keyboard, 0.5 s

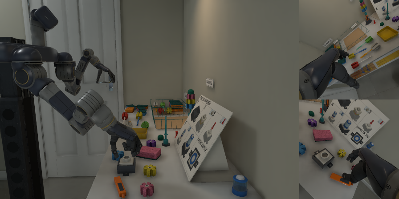R -95 327 731, -4 99 12, 95 0 30, 46, tips 15 16 124, 24 77 126, 7 77 125, -10 40 66, -22 39 60. L -325 134 1551, 0 100 0, -100 0 -3, 96, tips 15 12 123, 21 -106 124, 4 -106 125, -13 -107 122, -28 -104 102. Base. Camera 1204, 0 17 99, 100 2 0

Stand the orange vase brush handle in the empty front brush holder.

R> a10 f50 s52 q2
